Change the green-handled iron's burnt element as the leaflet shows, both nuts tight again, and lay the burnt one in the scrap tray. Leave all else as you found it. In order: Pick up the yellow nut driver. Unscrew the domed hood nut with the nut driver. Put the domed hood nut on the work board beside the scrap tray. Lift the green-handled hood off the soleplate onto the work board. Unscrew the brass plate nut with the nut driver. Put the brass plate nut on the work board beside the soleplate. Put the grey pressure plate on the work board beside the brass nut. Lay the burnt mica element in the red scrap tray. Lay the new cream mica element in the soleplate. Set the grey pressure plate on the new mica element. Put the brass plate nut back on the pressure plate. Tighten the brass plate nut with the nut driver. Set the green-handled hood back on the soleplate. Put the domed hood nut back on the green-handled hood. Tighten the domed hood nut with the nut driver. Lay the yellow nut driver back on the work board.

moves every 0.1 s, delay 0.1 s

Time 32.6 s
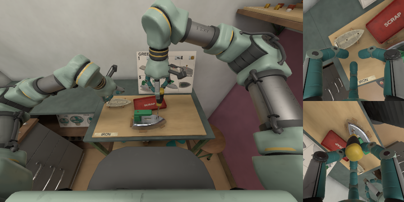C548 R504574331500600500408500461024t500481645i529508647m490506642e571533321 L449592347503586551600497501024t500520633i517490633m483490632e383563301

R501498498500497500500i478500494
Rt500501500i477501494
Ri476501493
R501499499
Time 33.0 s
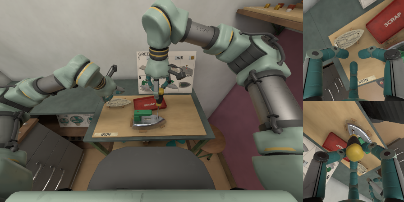C548 R504574331500600500407500464024t500482645i528511648m490506642e571533321 L449592347503586551600497501024t500520633i517490633m483490632e383563301

Rt500504499i481493492m501499500
Rt500497502i507499504m491505505
R501500498500497500500
R501500498500494500500i511502505
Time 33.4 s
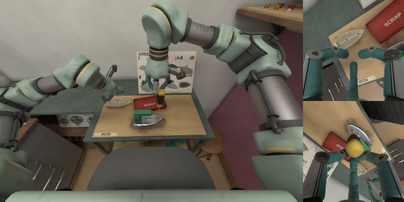C548 R504574331500600500407500463011t500483645i508509642m489506643e571533321 L449592347503586551600497501024t500520633i517490633m483490632e383563301

R500501498500492500500
R500500498501491500500
R500501497500491500500
R501500497500492500500
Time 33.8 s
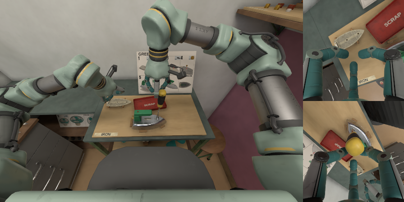C548 R503575331500600500411500455026t500479647i518511647m482511647e571533321 L449592347503586551600497501024t500520633i517490633m483490632e383563301

hold
hold
R501499499
hold
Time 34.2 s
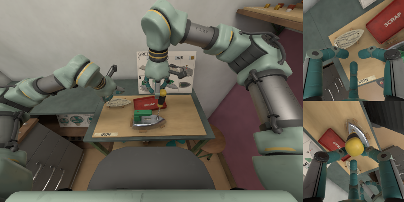C548 R503575330500600500414500449026t500479647i518511647m482511647e571532321 L449592347503586551600497501024t500520633i517490633m483490632e383563301

hold
Rt500492500i507504500m493504500
Rt500484500i514508500m486508500
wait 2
Ri503502500
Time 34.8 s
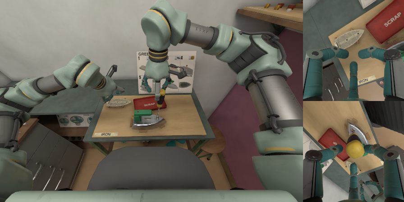C548 R503575330500600500414500449054t500464647i530518647m470518647e571532321 L449592347503586551600497501024t500520633i517490633m483490632e383563301

hold
R504500497501500501500
R508502495502500503500
R512504493503500504500
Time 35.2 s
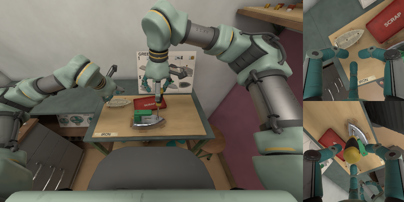C548 R504575330500600500414500449058t500463647i532519647m468519647e571533321 L449592347503586551600497501024t500520633i517490633m483490632e383563301

R514505491503500504500
R513505491503500503500
R512504492503500503500
R508503494502510503500t500504499i496498499m504498499
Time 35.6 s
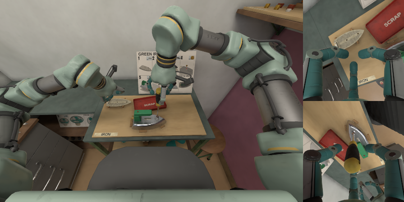C548 R508578327495600504414498449058t500463647i532519647m468519647e578536320 L449592347503586551600497501024t500520633i517490633m483490632e383563301

R505501496499528503500t500514496i484491495m516491495
R502500498497544503500t500505500i496497500m504497500
R501499499496552503500t500502501i498499501m502499501
R500499499497544503500t500505499i493496498m506496498
